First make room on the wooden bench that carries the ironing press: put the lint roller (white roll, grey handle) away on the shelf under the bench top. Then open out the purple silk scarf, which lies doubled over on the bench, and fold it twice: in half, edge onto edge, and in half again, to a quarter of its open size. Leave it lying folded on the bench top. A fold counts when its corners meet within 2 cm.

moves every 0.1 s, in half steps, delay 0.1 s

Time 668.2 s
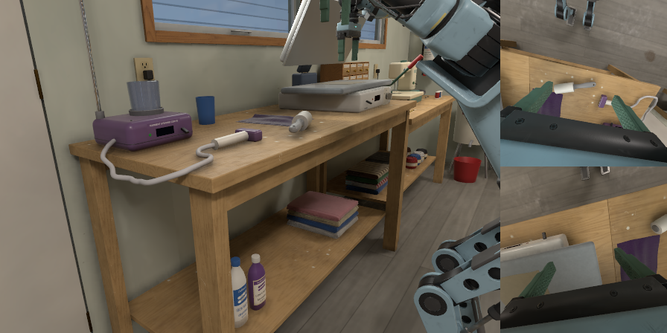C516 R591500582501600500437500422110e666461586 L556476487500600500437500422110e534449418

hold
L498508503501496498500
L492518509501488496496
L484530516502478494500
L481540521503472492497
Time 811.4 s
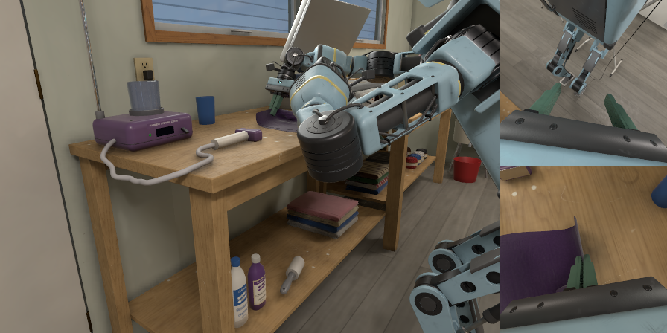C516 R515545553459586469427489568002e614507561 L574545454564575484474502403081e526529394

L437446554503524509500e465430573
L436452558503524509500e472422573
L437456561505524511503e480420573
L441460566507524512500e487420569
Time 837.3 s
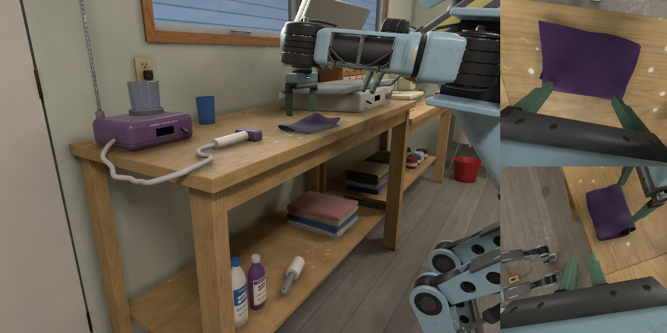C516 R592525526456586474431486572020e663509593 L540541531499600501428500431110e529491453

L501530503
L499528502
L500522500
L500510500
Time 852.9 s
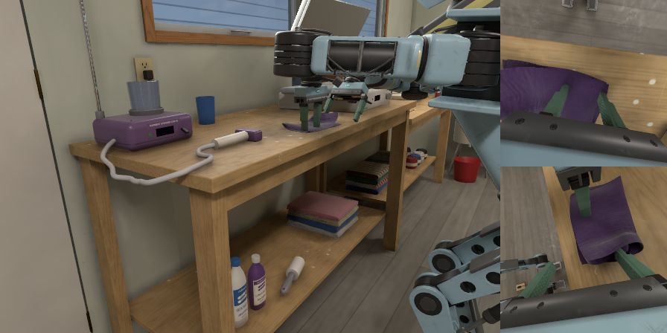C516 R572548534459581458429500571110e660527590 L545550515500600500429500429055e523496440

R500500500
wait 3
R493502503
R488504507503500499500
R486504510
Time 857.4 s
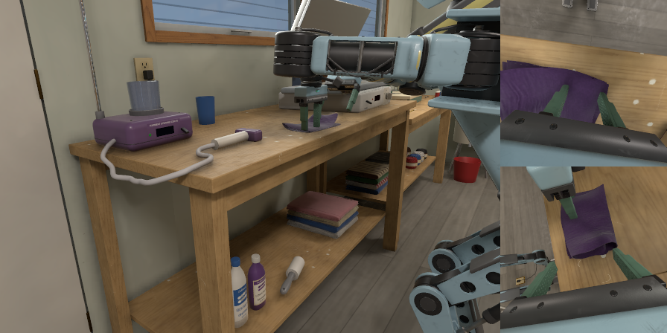C516 R567539543462583458426500568098e659522590 L545550515500600500429500429055e523496440

R440506450503498499494
R464528461 L500502500
R482540483500500500494
R495542497
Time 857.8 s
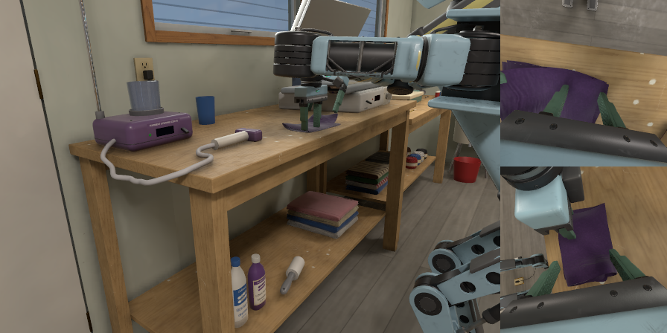C516 R557541536464584459425500566086e644520585 L545550515500600500429500429055e523496440

R500538500499502502495
R504526505
R509516508500500500500
R509506511
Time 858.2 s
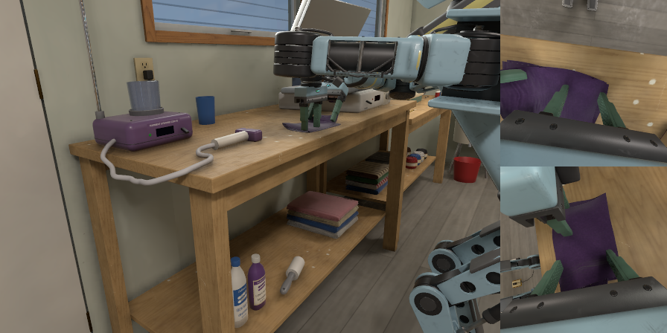C516 R557548536463583459426500567081e645525584 L545550515500600500429500429055e523496440

R509504511
R509502511
R509502511
R509500511
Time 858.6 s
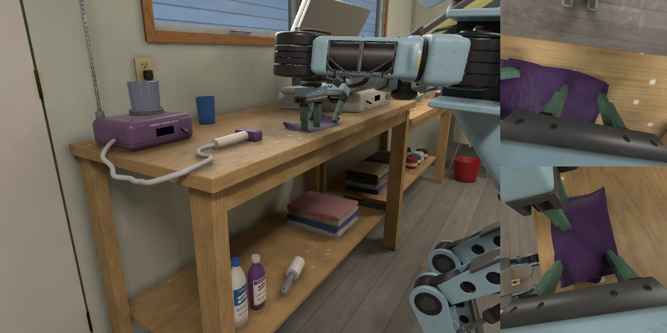C516 R559549538463583459425500567081e648525586 L545550515500600500429500429055e523496440

R509500511
R509500511
R509502511
R509502511
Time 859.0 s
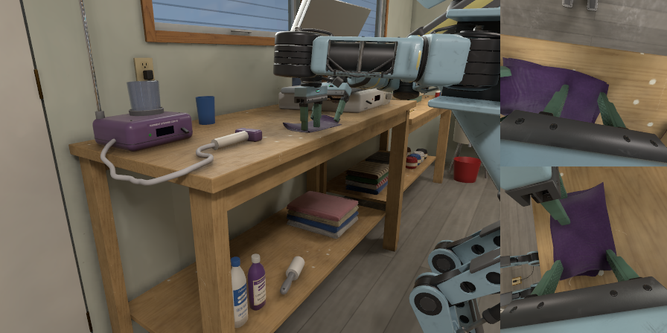C516 R561549541463583459425500567081e650525587 L545550515500600500429500429055e523496440

R509500508
R504500505
hold
hold
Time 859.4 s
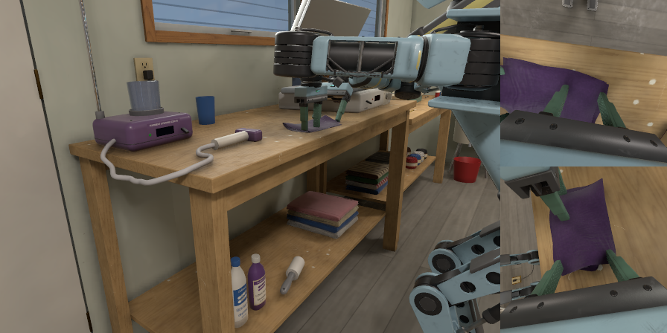C516 R562549542463584459425500567081e652525587 L545550515500600500429500429055e523496440

R500500500
hold
R500504500
R500508500
R500510500
R500508500
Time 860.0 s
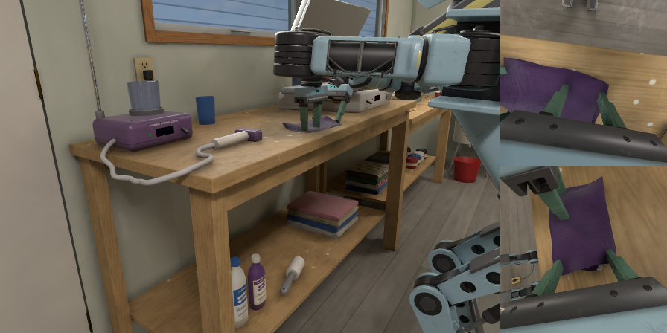C516 R562550542463583459425500567081e653526587 L545550515500600500429500429055e523496440

R500508500
hold
R500500500 L500500500
hold
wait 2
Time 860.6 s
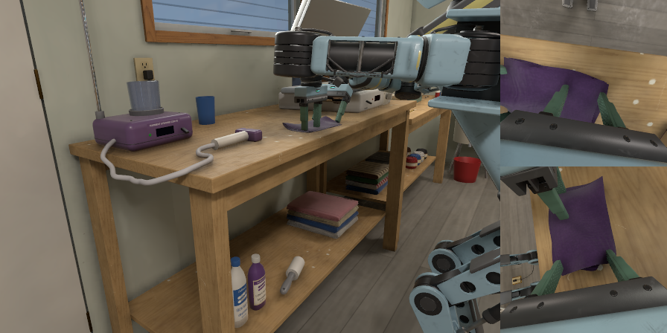C516 R562550542464583459426500567081e652526587 L545550515500600500429500429055e523496440

hold
hold
R502488501
R505474503
R511462505502500501500
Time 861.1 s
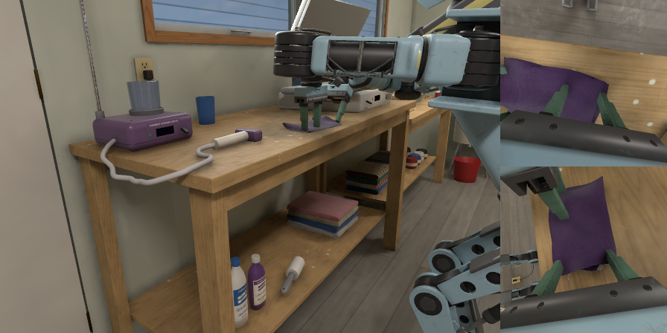C516 R563548542464584459425500567081e653524588 L545550515500600500429500429055e523496440

R518460505
R520464506
R517472504
R509484501
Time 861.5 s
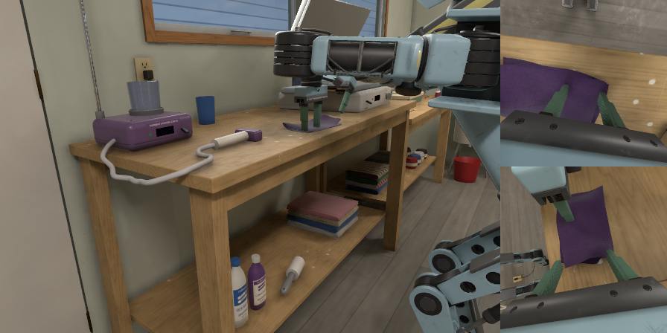C516 R566540543463584460426499567081e655521589 L545550515500600500429500429055e523496440

R504494501
hold
hold
R498498496502500494496 L498478499
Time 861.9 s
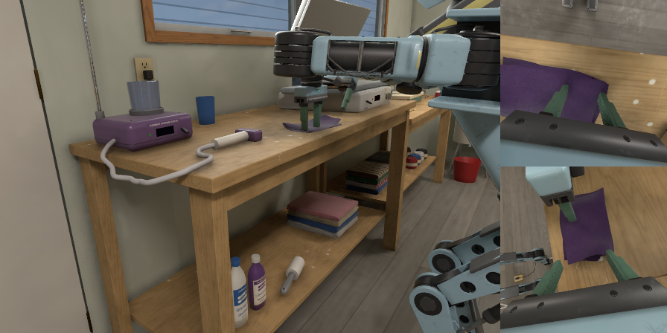C516 R567539544463584460426499567081e655521590 L545550515500600500429500429055e523496440

R497498493502500487500 L496456492500500500520
R495498487503500478494 L491450474
R494502484505502472500 L486456457500500500540
R491504482506502470494 L482464444500500500528
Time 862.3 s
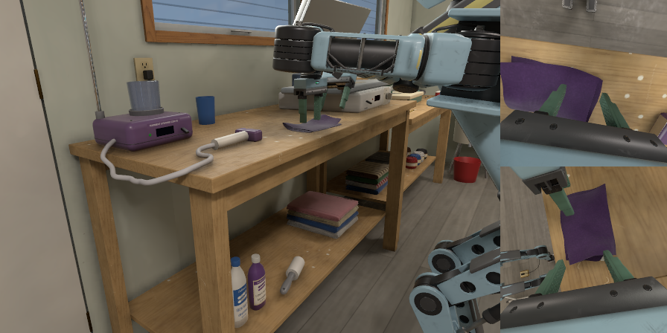C516 R567539542471587461426506567071e650518588 L544542512500600500429500429071e523493437

R491504482505500472500 L482472442500500500525
R493504486504500476495 L486482449
R497502491502500482500 L490488464
R499500494 L493492481
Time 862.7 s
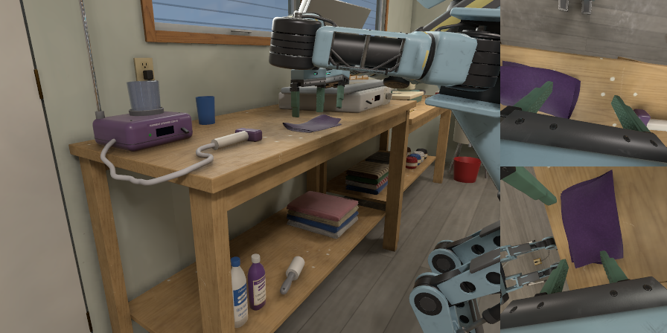C516 R565539539490593464429518568060e639514583 L541536500500600501429500429110e520491426

hold
hold
hold
hold
R501510503
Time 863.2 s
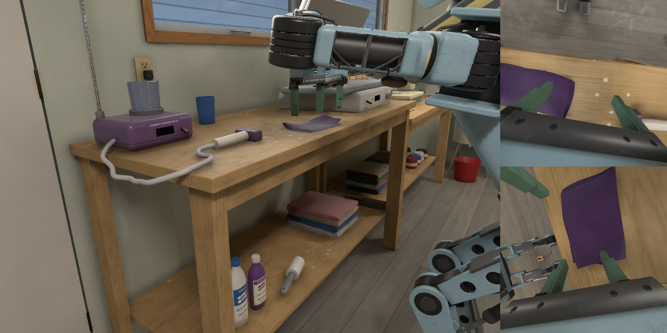C516 R565539538493593464429521568060e637513582 L540535498500600500429500429110e520490423

R502520504
R504524505498502499500
R504522505
R504524505
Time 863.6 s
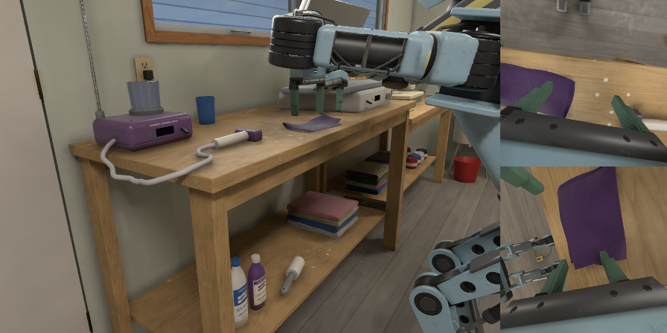C516 R565543539493593464430521568060e638515583 L540535498500600500429500429110e520490423

R502522504
R501512503
R502504501
hold
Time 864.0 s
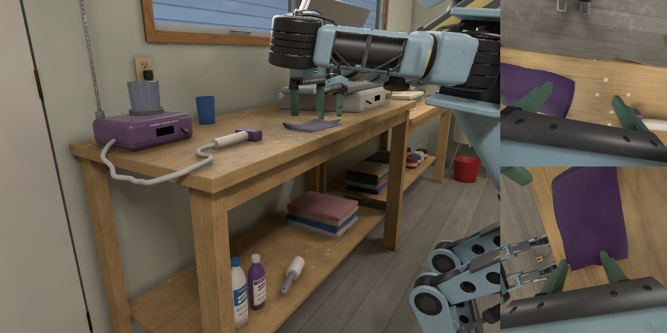C516 R566547539493593464430522568060e639517583 L540535498500600500429500429110e520490423

R500500500
hold
hold
R500504500
R500508500
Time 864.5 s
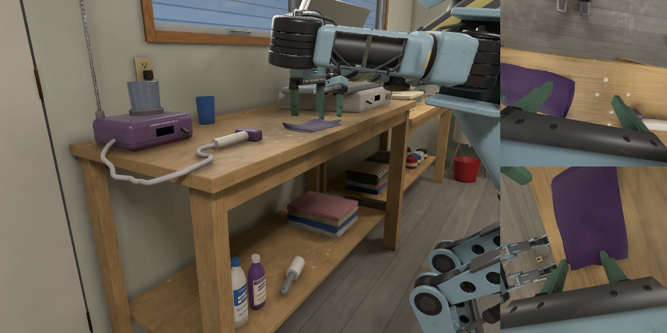C516 R566547539493593464430521568060e639517583 L540535498500600500429500429110e520490423

R500510500
R500510500
R500510500
R500512500500500500500 L500500500
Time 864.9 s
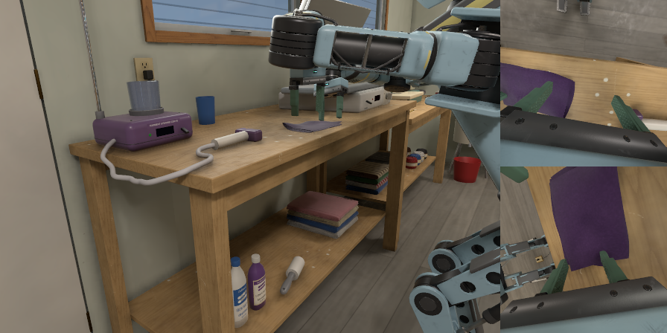C516 R566548539493593464430521568060e640518583 L540535498500600500429500429110e520490423

R500500500
hold
hold
R500502500
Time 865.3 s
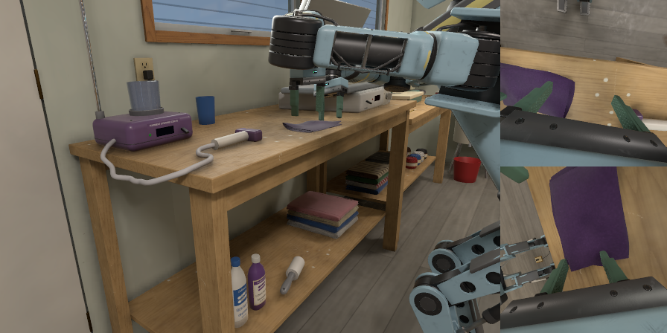C516 R566548539493593464430521568060e640518583 L540535498500600500429500429110e520491423

hold
hold
R500504500507500500500
R499504502513500499500
R497504501517498497500
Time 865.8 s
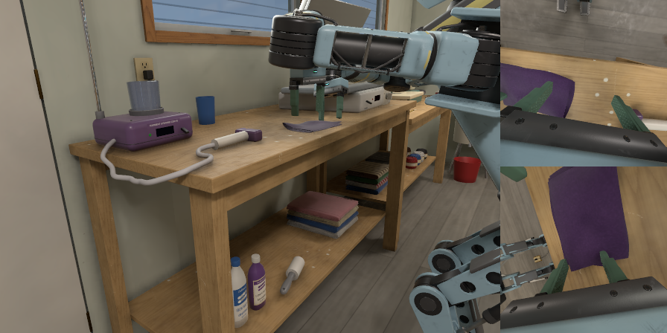C516 R566548539493594467430518569060e640517583 L540535498500600500429500429110e520490423

R497504501518498498500
R497504501520498499500
R500504500518498498500
R498504499517498500500
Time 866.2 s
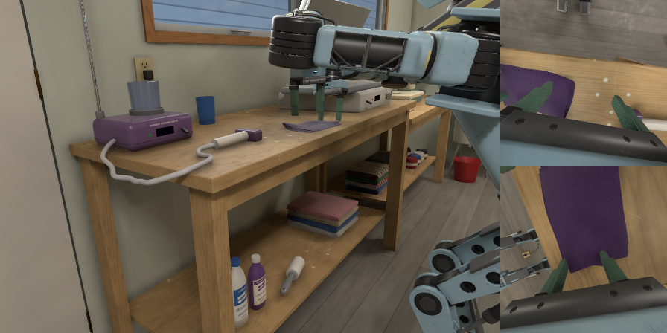C516 R565549540494598480429510570060e636514582 L540535498500600500429500429110e520490423

R497504501517498500500
R499502502517498500500
R499502502516500498500
hold
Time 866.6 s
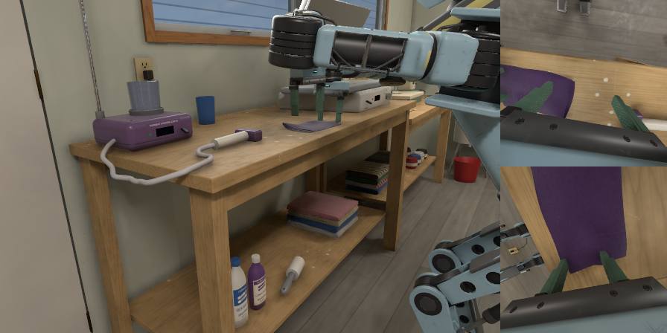C516 R565550540495600494428501570060e633511580 L540535498500600500429500429110e520490423

hold
R500500500
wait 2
R500504500
R500508500
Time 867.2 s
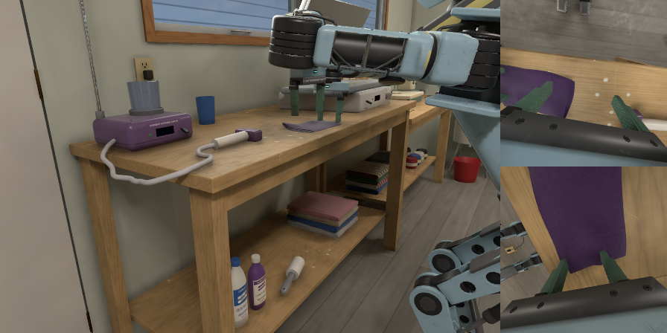C516 R565550540495600495428500570060e633511580 L540535498500600500429500429110e520490423

R500510500
R500510500
R500510500
hold
